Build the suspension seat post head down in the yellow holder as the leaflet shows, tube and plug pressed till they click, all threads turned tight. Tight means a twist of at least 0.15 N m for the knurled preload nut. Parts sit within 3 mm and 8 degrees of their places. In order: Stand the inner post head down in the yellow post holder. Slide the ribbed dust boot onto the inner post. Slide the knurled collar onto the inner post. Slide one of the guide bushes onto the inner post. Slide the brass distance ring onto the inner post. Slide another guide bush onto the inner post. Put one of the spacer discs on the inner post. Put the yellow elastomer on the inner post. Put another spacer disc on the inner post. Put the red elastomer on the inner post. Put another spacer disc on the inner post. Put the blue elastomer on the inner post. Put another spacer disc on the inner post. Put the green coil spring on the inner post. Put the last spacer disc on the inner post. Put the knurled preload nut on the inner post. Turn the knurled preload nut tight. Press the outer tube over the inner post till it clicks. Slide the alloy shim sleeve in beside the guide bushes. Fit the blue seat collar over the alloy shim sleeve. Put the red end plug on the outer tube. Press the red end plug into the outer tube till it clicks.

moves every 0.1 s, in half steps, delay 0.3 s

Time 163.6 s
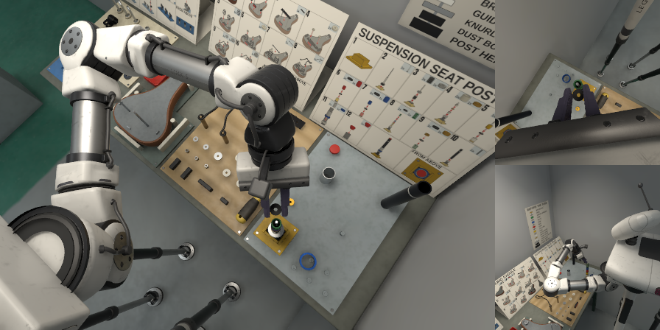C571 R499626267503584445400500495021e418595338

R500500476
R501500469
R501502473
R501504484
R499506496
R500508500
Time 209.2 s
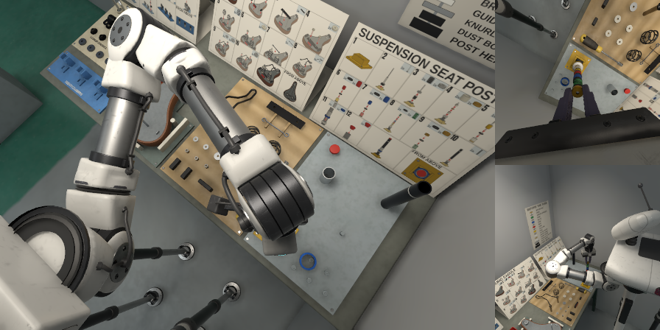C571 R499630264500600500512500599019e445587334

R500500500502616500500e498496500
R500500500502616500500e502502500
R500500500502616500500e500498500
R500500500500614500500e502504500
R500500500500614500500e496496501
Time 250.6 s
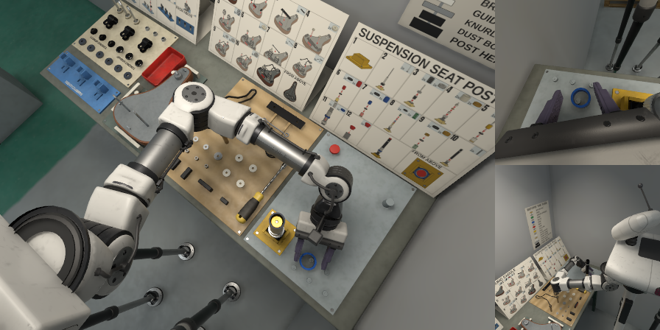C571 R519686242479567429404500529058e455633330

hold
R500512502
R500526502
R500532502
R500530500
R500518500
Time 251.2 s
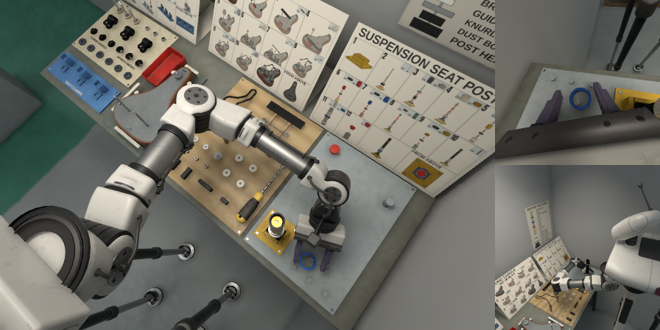C571 R519689242479567429404500529058e455635329

R500508500
hold
R500500500500500500460
R500500500500500500460
R500500500500500500460
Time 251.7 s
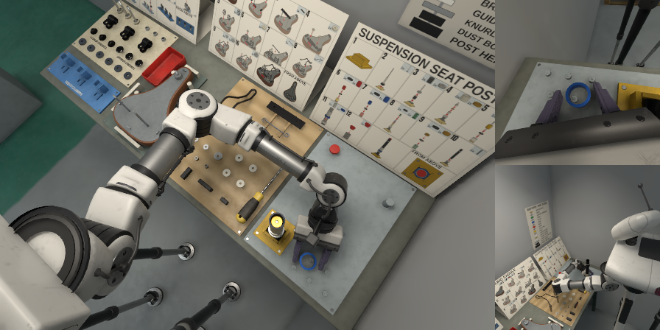C571 R519694242479567429404500529058e455638328

hold
R500500500500500500460
R500500500500500500490
R500500500500500500490
R500500500500500500490
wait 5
R500486500
R500468500
R501440504500498500500
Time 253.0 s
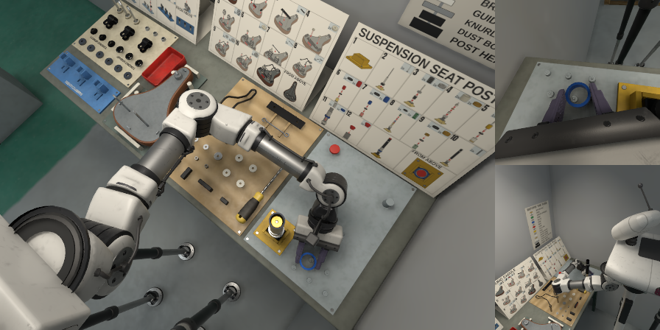C571 R519694242479567429404500529044e455638328

R501418508500494500500e491454518
R505398517500490500500
R507390525500488500500
R508388535500488500500
R509392541498488500500e477448516
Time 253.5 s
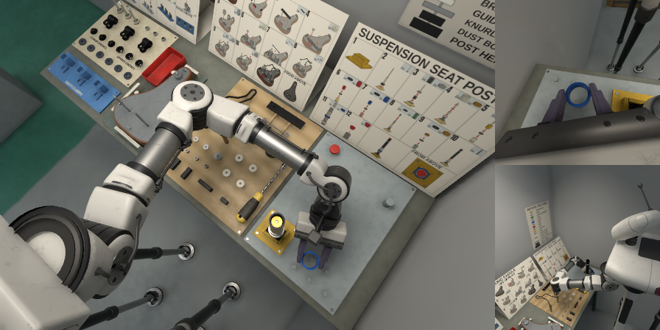C571 R520678244482567428403500525044e453629331

R507392548498488500500e474446515
R505394550498488500500e474444513
R499394553500488500500
R493396552500488500500
R482396548500488500500
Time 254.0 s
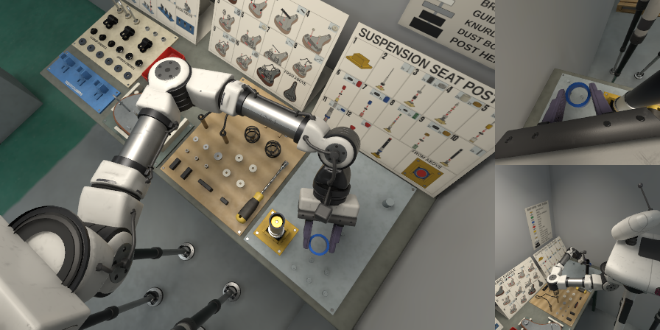C571 R522650255490567427401500514044e446616336

R469402542498488500500
R450414529498488500500e432462508
R436430516498488500500e422468506
R426454495500490500500e417476503
R425478479500490502500
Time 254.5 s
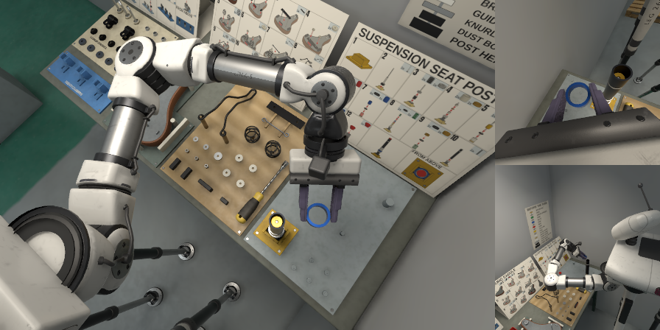C571 R516625266498567426400500503043e433604338

R440498474
R464504480498496500500
R484506489
hold
hold
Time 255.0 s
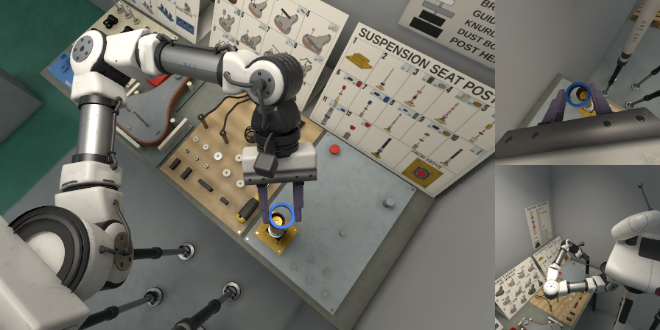C571 R500619263503567426400500496043e417602338

hold
R502506500
R502512498
R500524498
R500538500
R500560502
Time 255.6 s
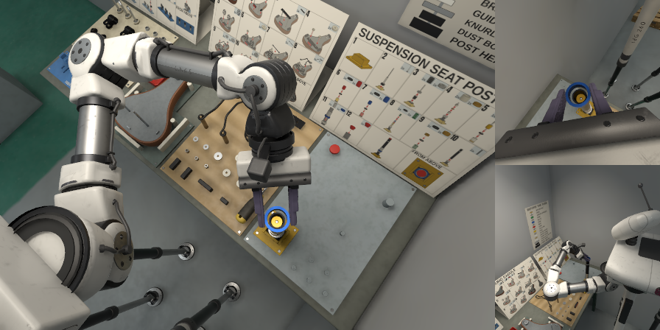C571 R499621262504567426400500495043e416603338

R500580500
R500592500e491534497
R500594500e487532498
R500592502e491540496
R500586502e495544495
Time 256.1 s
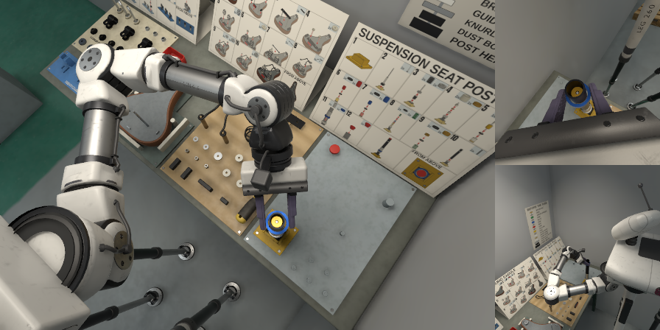C571 R499637262503566425400500495043e415611338

R500566502
R498544500
R500520500
hold
hold
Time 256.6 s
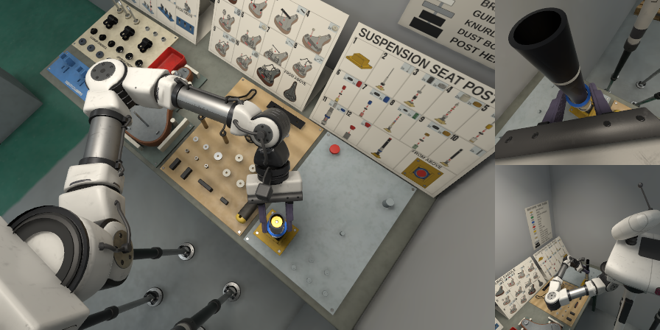C571 R499655262504566425400500495043e413620337

hold
hold
hold
R500498500
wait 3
R498504498
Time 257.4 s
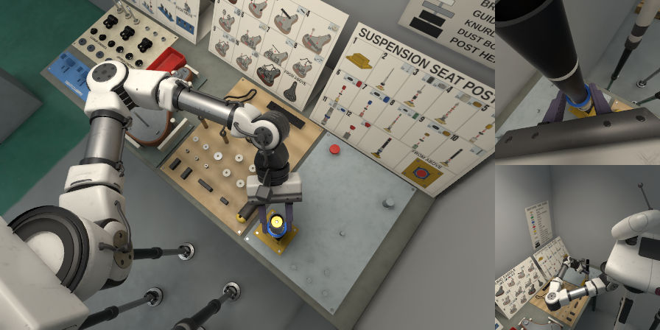C571 R499656262504567426400500495043e413620337

R498506498
R498506500
R500506500
R500508500
R500510500
R500510500
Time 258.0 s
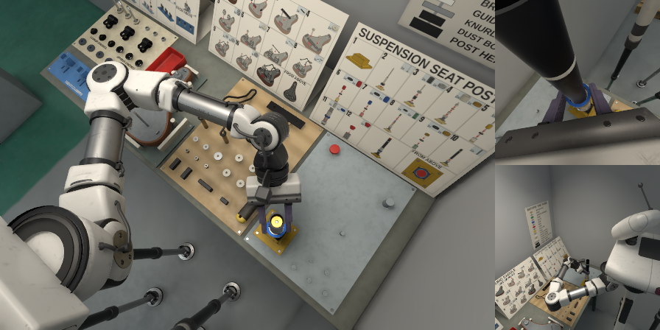C571 R499657262504567425400500495043e413621337

hold
hold
hold
R500512500
R500528502
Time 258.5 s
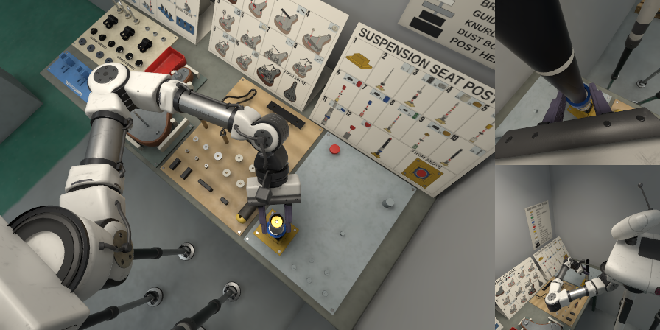C571 R499659261504567425400500495043e413621337

R500550502
R500564500502500502500
R500558500e502518498
R500540500e500508500
R498520500
hold
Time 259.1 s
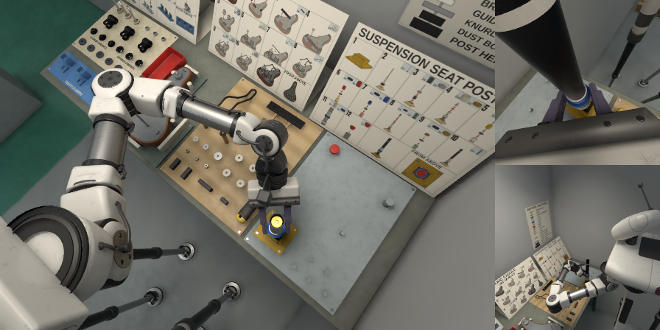C571 R499669261503567426400500495043e413627336

hold
hold
R500504500502500500515
hold
hold
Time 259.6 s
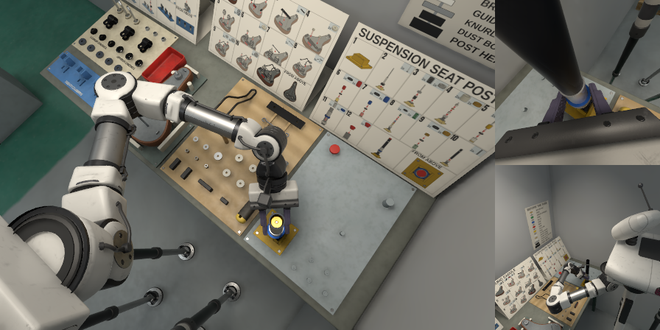C571 R499672261504566425400500495043e412627336

hold
hold
hold
hold
hold
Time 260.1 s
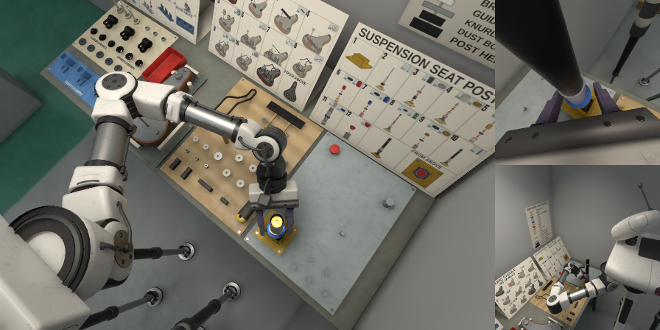C571 R499673261504567426400500495058e412627336

R498502513
R497504529504500501500
R498508555510498500500
R503510575518496501485
R520510588525496502500
R541508592529496503500e533450512
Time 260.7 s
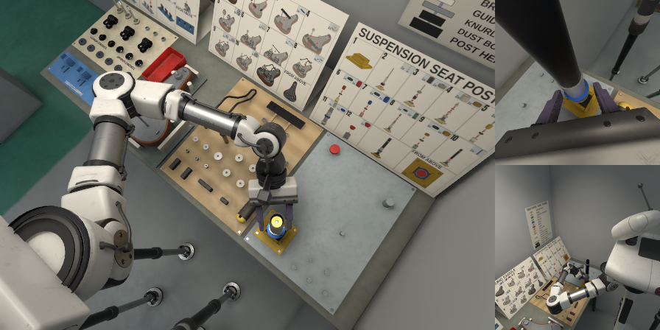C571 R499674267504569428400500495058e411626336

R565506588531498503500e559450514
R577504579529498503500e575456511
R585506574527500501500e582466505
R588508571525500502500e586470501
R588512571522500500500e589476496
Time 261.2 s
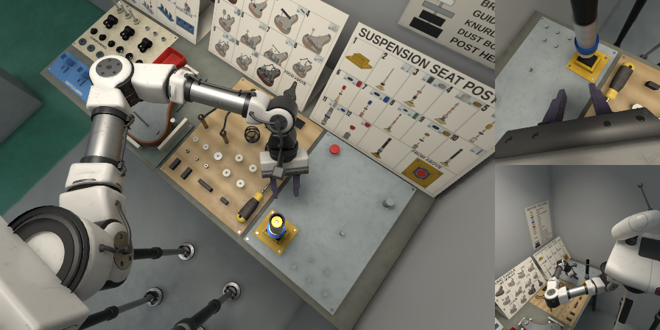C571 R510676289504584446400500492043e420615338

R586518572520500500500e584488491
R583522574518502501500e579498486
R579526575516502501500e578500484
R567534569514502501500e568506482
R556534561514502499500e560512483
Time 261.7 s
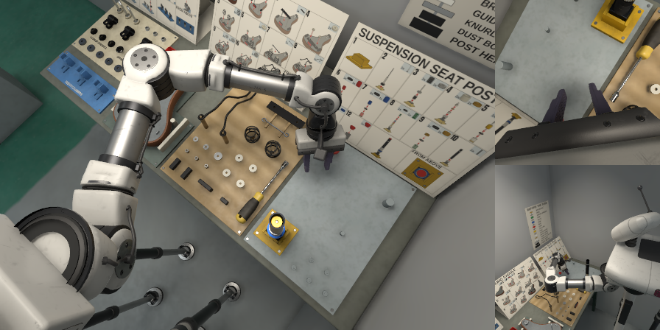C571 R532679308502593463400500493043e442611337

R539524546e540506487
R521524529508500499500
R511514514
hold
hold
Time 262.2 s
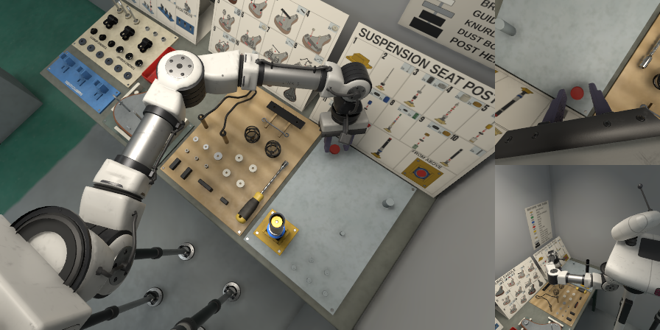C571 R544686322502596472400500494043e455612333

hold
R500514500
R500528500
R498536498
R498534500
R498522500
